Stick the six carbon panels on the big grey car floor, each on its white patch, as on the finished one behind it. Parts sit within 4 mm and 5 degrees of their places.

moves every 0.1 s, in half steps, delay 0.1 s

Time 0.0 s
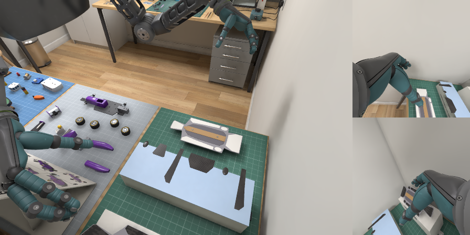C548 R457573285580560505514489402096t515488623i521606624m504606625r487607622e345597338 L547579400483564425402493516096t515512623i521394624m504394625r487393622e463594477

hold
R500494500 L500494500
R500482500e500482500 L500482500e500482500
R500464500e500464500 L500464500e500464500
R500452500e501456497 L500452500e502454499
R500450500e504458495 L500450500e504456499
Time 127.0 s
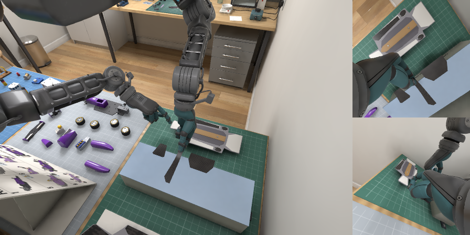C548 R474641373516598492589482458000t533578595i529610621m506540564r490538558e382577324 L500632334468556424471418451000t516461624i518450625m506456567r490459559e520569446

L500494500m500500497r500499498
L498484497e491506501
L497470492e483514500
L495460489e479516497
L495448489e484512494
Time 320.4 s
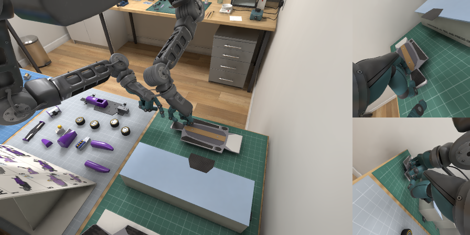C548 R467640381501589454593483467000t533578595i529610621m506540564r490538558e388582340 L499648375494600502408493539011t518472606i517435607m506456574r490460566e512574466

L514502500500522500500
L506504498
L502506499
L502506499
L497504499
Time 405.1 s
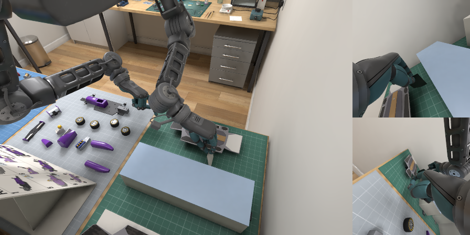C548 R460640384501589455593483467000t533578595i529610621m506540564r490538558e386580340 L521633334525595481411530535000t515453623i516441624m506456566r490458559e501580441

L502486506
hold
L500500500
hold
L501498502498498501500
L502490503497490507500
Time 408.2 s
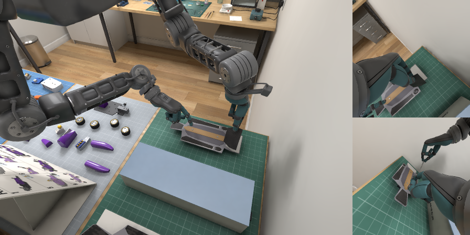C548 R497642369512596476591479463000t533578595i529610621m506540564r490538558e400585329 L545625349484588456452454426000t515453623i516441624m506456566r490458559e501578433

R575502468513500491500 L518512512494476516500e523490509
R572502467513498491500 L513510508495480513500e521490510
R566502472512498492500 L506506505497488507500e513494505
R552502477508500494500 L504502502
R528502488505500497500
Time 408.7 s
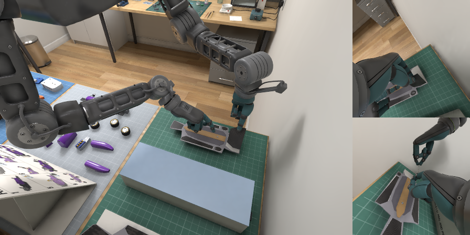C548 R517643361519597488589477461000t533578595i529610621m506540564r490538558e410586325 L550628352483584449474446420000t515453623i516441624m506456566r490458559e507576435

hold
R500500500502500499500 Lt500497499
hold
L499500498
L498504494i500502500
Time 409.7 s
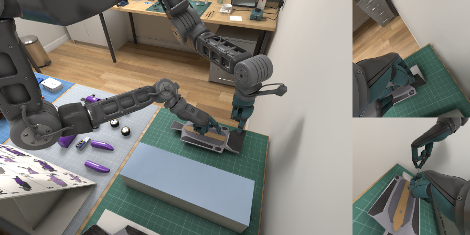C548 R520643360521597491589477461000t533578595i529610621m506540564r490538558e412586324 L550630351483584449474446420000t515453623i516440625m506456566r490458559e507575434

L506510513494500502500
L507512517492500503500
L506516515491500504500
L506516513491500504500i501503499
L505516514492500503500
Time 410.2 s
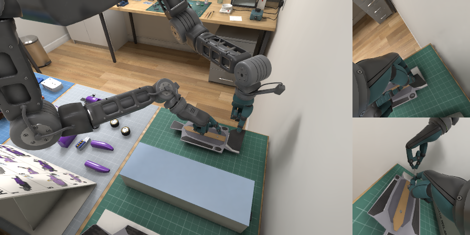C548 R520643360521597491589477461000t533578595i529610621m506540564r490538558e412586324 L551633354481581445475441423000t515453623i516440625m506456566r490458559e506577438

L505514511492500503500t500497499
L502510506
hold
Li500503499
hold
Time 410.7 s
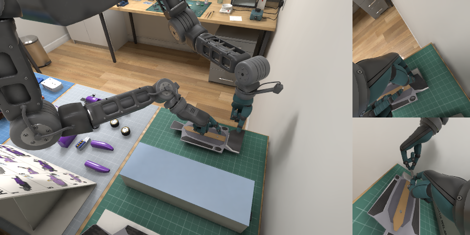C548 R520643360521597491589477461000t533578595i529610621m506540564r490538558e412586324 L551636356480578440476437426000t515453623i516440625m506456566r490458559e505578441

L500498500
L499492498e508496504
L498486494e513494505
R500500500 L497484492e515494504
L494484492e513494501
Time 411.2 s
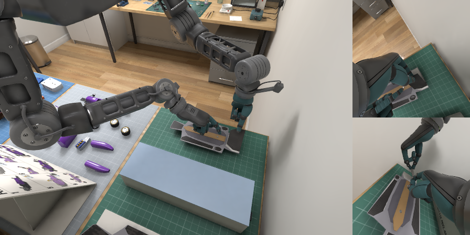C548 R520643360521597491589477461000t533578595i529610621m506540564r490538558e412586324 L551634355480578440476437426000t515453623i516440625m506456566r490458559e506577441

L495484493e507494500
L497486492
L495490493
L495492493
L497494495
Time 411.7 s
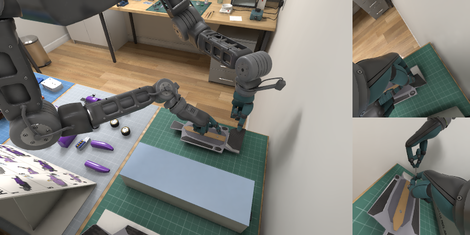C548 R520643360521597491589477461000t533578595i529610621m506540564r490538558e412586324 L550630353480578440476437426000t515453623i516440625m506456566r490458559e508576441

hold
L499500498
hold
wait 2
L501502502
L505504504
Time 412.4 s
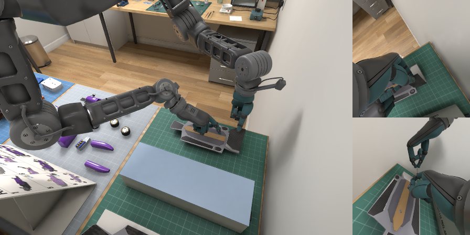C548 R520643360521597491589477461000t533578595i529610621m506540564r490538558e412586324 L550629352480578441476437426000t515453623i516440625m506456566r490458559e508576441

L505506504
L501506502
L500506500
L500506500
L500504500
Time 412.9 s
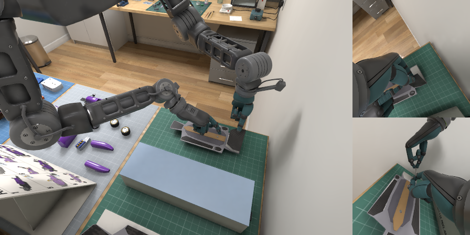C548 R520643360521597491589477461000t533578595i529610621m506540564r490538558e412586324 L550631353480578441476437426000t515453623i516440625m506456566r490458559e508576441

hold
L500502500
L501502502
hold
hold
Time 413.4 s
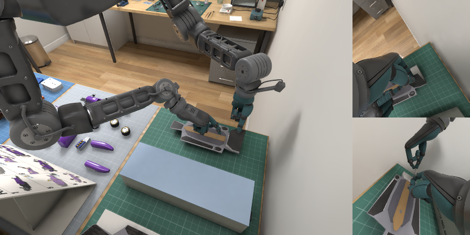C548 R520643360521597491589477461000t533578595i529610621m506540564r490538558e412586324 L551632353480578441476437426000t515453623i516440625m506456566r490458559e508576441

hold
L500496500
L499494498
L499494496
L499498496
hold
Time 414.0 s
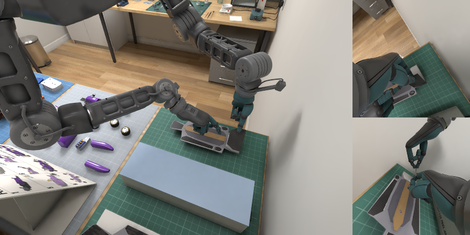C548 R520643360521597491589477461000t533578595i529610621m506540564r490538558e412586324 L550631353480578440476437426000t515453623i516440625m506456566r490458559e508576440

L499504498
L499506498
hold
L501504502
L501504502
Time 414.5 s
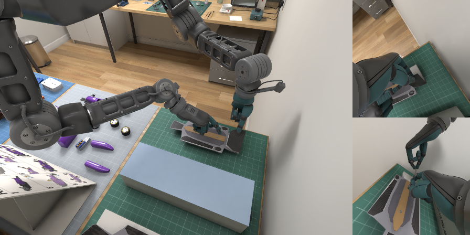C548 R520643360521597491589477461000t533578595i529610621m506540564r490538558e412586324 L550632352480578441476437426000t515453623i516440625m506456566r490458559e508576440

hold
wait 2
R502500499 L501502502
R505502497 L501506502
R507502495 L501506504498500501500
R507502495 L501506504
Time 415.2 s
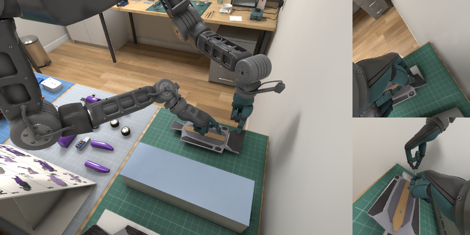C548 R521643360521597491589477461000t533578595i529610621m506540564r490538558e412586324 L551633353480578440476437426000t515453623i516440625m506456566r490458559e508576440

R507502495 L503506508
R505502494 L503508508498500501500
R505504494 L504512509494500502500
R505504494500502500500 L505516511492500503500
R507502495 L505516511492500503500
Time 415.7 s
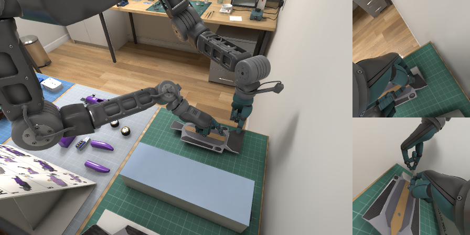C548 R522644358521597491589477461000t533578595i529610621m506540564r490538558e414586324 L551635355479575438477434428000t515453623i516440625m506456566r490458559e507577443

R507502495 L504518509492500503500
R505502494 L503518508494500502500
R504502495 L503516505496500501500
R503502498 L502508503
L501502502498500501500
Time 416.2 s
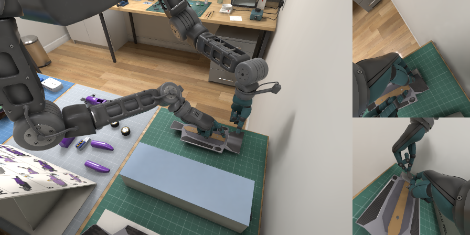C548 R524644357521597491589477460000t533578595i529610621m506540564r490538558e415587324 L552639357477572434478430432000t515453623i516440625m506456566r490458559e506578445

hold
hold
R505500497 L498502501
R511502495 L497504502
R515504494e515502494 L497506502
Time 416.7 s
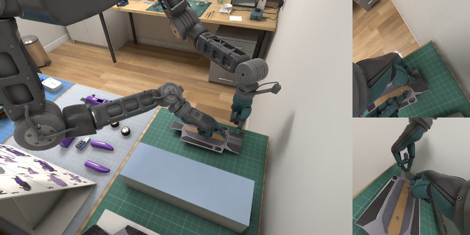C548 R525645356521597491589477460000t533578595i529610621m506540564r490538558e416587324 L552640357477571434478430432000t515453623i516440625m506456566r490458559e505578446

R515504494 L498506501498500501500
R514504493 L501506502
R514504495 L501508502498500501500
R514504495 L499508503
R513502494499500498500 L501506502
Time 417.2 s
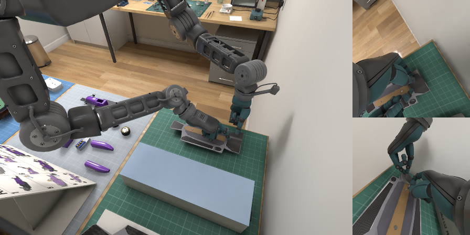C548 R528646355521597491589477460000t533578595i529610621m506540564r490538558e418587323 L552641358476570433479429433000t515453623i516440625m506456566r490458559e505579446

R507502495
R502502499
hold
hold
R506502501 L500502500
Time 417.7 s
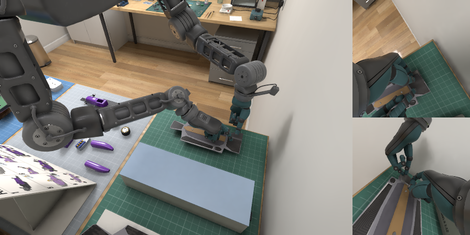C548 R530646354522597490589476460000t533578595i529610621m506540564r490538558e420587323 L552642358476570433479429433000t515453623i516440625m506456566r490458559e505579446

R510504500
R513504501 L500502500
R512506499
R509510499 L500502500
R506512498
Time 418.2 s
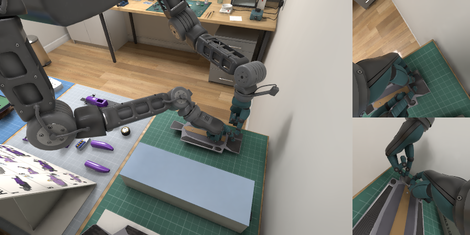C548 R533647355522597490589476460000t533578595i529610621m506540564r490538558e422587324 L552642358476570433479429433000t515453623i516440625m506456566r490458559e505579446

R502510499
R497510499
R496510501
R494508502
R494510502i499498501
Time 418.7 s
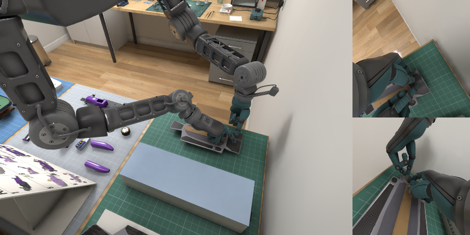C548 R533650354522597490588476460000t533578595i529612621m506540564r490538558e422587325 L552643358476570433479429433000t515453623i516440625m506456566r490458559e505579446

R497510502i499497501
Ri499495502
R497508499
Ri500494502
Ri500494503
Ri500493503 Li500502500
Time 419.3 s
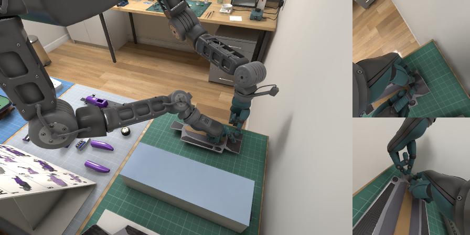C548 R533650355523597490588475460000t533578595i529613620m506540564r490538558e422587325 L552643358476570433479429433000t515453623i516440625m506456566r490458559e505579446

R496508501 Lt500499500i500501500
R496510501i500492503 Lt500501500i500499500
Ri500491503 L499500503t500504500i500497500
L501498504t500505500i500495500
Ri500490504 L502498506
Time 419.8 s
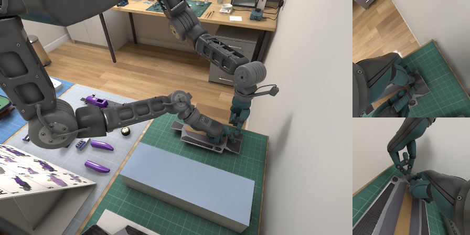C548 R533650355524597490588474460000t533578595i529613620m506540564r490538558e422587325 L552643358476570433479429433000t515454623i516439625m506456566r490458559e505579446

Ri499489504 L504498509
L503500512
L506500515
Ri499489504 L507500517i499499499
Ri499488504 L507500517
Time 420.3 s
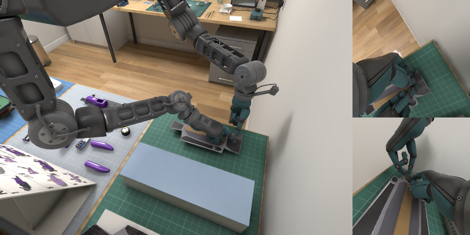C548 R533650354524597490588474460000t533578595i529612621m506540564r490538558e422587325 L552643358476570432479428434000t515458623i516435625m506456566r490458559e505579447

L508500519
L509500523
Ri499488504 L505500514t500508501i500502501m500501503r500501503e506496513
Ri499487504 L501502509t500510501i500504501m500500505r500501505
Lm500500505r500501505
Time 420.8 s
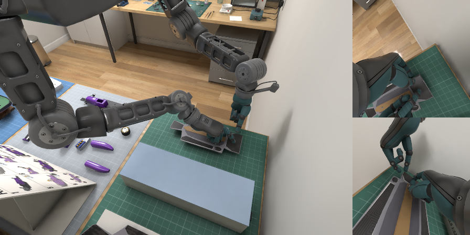C548 R533650355524597490588474460000t533578595i529611621m506540564r490538558e422587325 L554643362477570433479429433000t515461624i515434625m506457567r490459560e506579450

Lt500505500m500500505r500501504
Lm500500502
Ri499487503 L498500501m500500502r500500502
Lm500499502r500500501
Ri500487503
Ri500487504 Lm500500501
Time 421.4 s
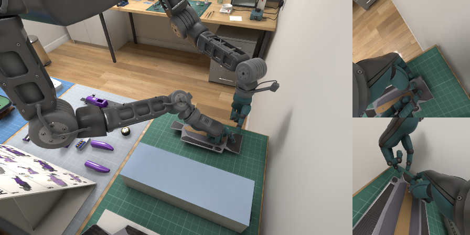C548 R533650355524597490588474460000t533578595i528610621m506540564r490538558e422587325 L554643363477570433479429433006t515468624i515438626m506457573r490460566e505579450

Ri499486504 L497502502
hold
Ri499486504
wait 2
R494508502 L502486513
R494504499 L504470527500502500500
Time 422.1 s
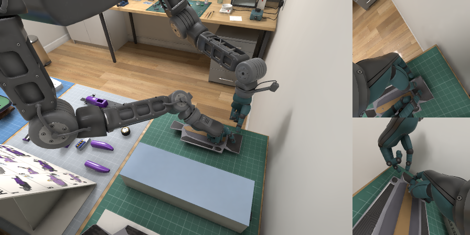C548 R533650354524597490588474460000t533578595i529610621m506540564r490538558e422587325 L554643363476570433479429433006t515468624i515438625m506457574r490460566e505579451

R493504493i499486504 L503460539502506496500
R491504484501502504500 L497458546507510493500
R507506485i498489503 L491458547511518488500
R527508494499500503500 L485460549515524483500
R528510510498496504500i497492502 L483464550518526480500
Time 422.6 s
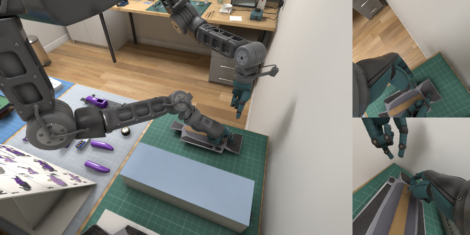C548 R534649353524597490588474460000t533578595i530603623m506540564r490538558e422587324 L554633373475574438470433432006t515468624i515438625m506457574r490460566e506578460

R521512527499494506500i498493502e531500510 L482466551518528480500
R515512540502494506500i501497501 L479468551518528480500
R511510541502494506500i502499501 L476472550518528480500
R494510533i503500500 L473478545518530480500
R476508521i503500500 L472480544518530480500e510478546
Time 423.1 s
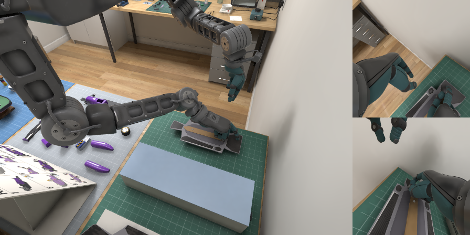C548 R540649359524597490589474463000t533578595i526605623m506540564r490538558e428587328 L548623388478589459439455435006t515468624i515438625m506457574r490460566e507574476

R462508512i503497501 L470480545518528480500
R458506499501500504500i503498501 L470480545518528480500
R462506480501504504500 L467482544518528480500
R468504464501506504500i500497501 L469484543518528480500
R476504454501508502500 L469482543518528480500
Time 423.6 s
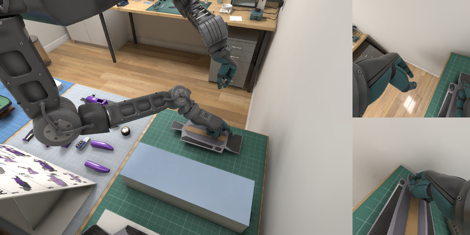C548 R532650360523597491590475463000t533578595i531610622m506540564r490538558e422587327 L541619400487597478418477448006t515468624i515438625m506457574r490460566e508570486

R483504451501508502500e485496474 L469482543518528480500
R501506458499506503500i498498501e501496480 L470482545518528480500
R517504464498504501500i497498501e514498488 L471484542518526480500
R526504475e521500495 L473486538515524483500
R528502481i497499500e523500499 L477488530513520487500
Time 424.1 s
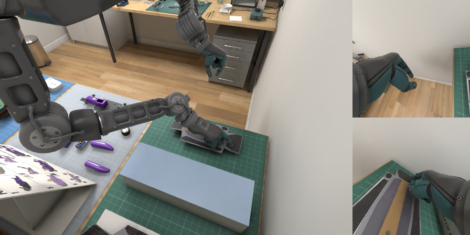C548 R531650350523597490588475459000t533578595i531609622m506540564r490538558e420586322 L533614412502600497405501469006t515468624i515438625m506457574r490460566e508563498

R515490490i497499500e513500498 L488492518507510493500
R493476500e494498495
R466464507501502502500i500501499 L500502500500500500500
R447456512501502502500i501502499
R433452512499502503500
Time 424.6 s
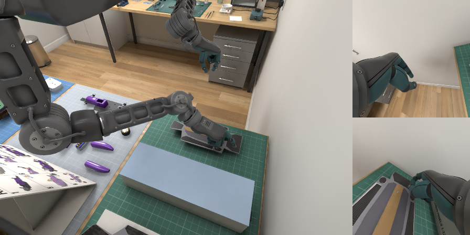C548 R531645348522597490587476458000t533578595i527608622m506540564r490538558e419586320 L531612417508600502403509478006t515468624i515438625m506457574r490460566e507560502

R425450515499502503500
R419456519501502502500e438488487
R417464523501502502500e439486489
R415470524501502502500e438482494
R412476527502502503500e437480497
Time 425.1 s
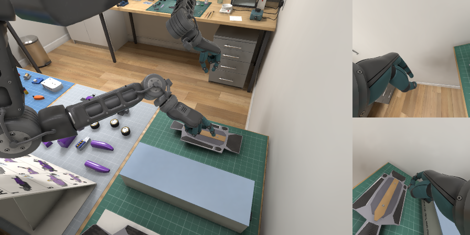C548 R510633352520597490587477456000t533578595i528610621m506540564r490538558e403583317 L531612417508600502403508478006t515468624i515438625m506457574r490460566e507560502

R412478527e439478496
R413478525499502503500e441476495
R419480524
R430482521501502502500
R459490514 L500500500
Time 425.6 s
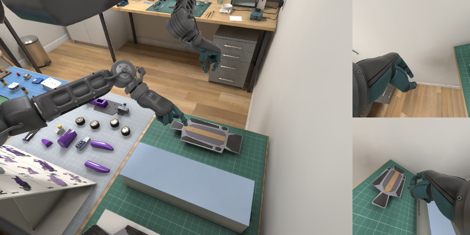C548 R487626359518598490587479454000t533578595i528610621m506540564r490538558e386577316 L531612417508600502403508478006t515468624i515438625m506457574r490460566e507560502

hold
hold
R502500499
hold
hold
hold
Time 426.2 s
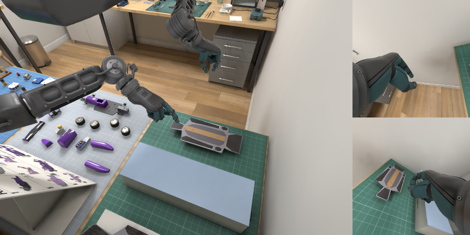C548 R482625360518598491586480454000t533578595i528610621m506540564r490538558e383575316 L531612417508600502403508478006t515468624i515438625m506457574r490460566e507560502

L502500499
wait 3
Rt500498502m500500501
Rt499484516i498499501m500498511r500498505
Rt494458529i495497502m499510540r500498526
Rt487432529i494495503m499541557r498520555
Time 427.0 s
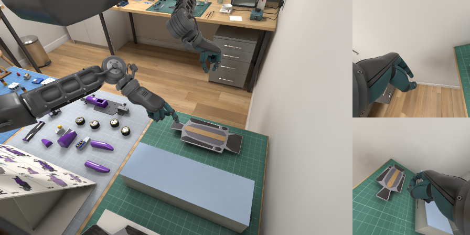C548 R482625360518598491586480454000t533571604i527610622m506538570r490536561e383575316 L531612417508600502403508478006t515468624i515438625m506457574r490460566e507560502

Rt486433516i495494503m498565548r498556557
Rt487449501i497498501m499557522r498570536
Rt493471495m500531503r499546511
Rm500511499r500519499
Ri500501500r500509498
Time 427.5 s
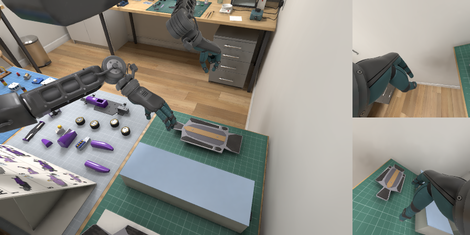C548 R482625360518598491586480454096t516492624i521605624m504603625r488599623e383575316 L531612417508600502403508478006t515468624i515438625m506457574r490460566e507560502

hold
Rm500501500 Lt500511501i500489500
Lt500518501i500483500
Lt500516500
hold
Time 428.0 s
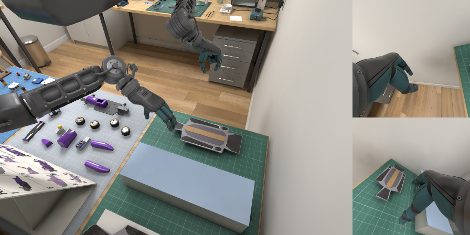C548 R482625360518598491586480454096t515488623i521606624m504606625r488607621e383575316 L531612417508600502403508478024t515480625i515426626m506457574r490460566e507560502

hold
hold
hold
hold
hold
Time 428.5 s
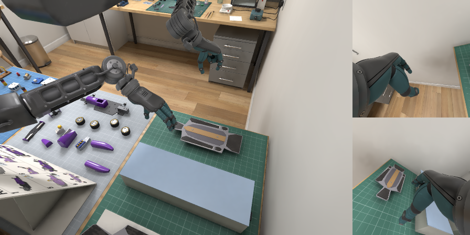C548 R482625360518598491586480454096t515488623i521606624m504606625r488607621e383575316 L531612417508600502403508478032t515486624i515421626m506457574r490460566e507560502

hold
hold
hold
hold
hold
